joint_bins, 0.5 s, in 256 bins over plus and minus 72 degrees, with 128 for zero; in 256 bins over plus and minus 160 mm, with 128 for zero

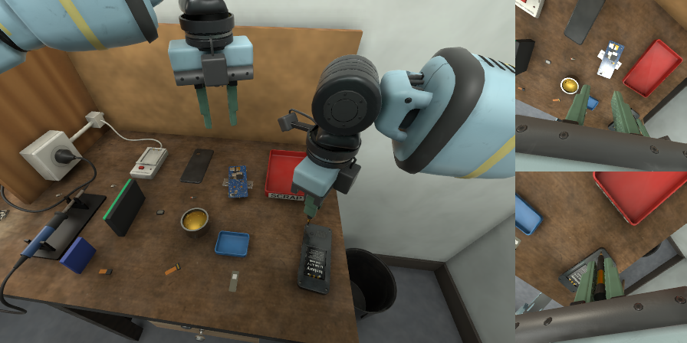R joints 129 22 -86 102 95 -94 -160, 488 -56 81, -1 0 -100, 86 -51 -1, 12. L joints 143 25 -88 82 105 -101 79, 568 122 196, 0 0 -100, 35 -94 0, 32. Torso joints 266. Base. Head 8 45. Camera 236 11 409, 70 10 -71, 14 -99 0

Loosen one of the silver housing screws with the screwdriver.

131 128 125 128 130 131 216 0 128 128 128 128 128 128 128 75 129 128 128 128 128 128
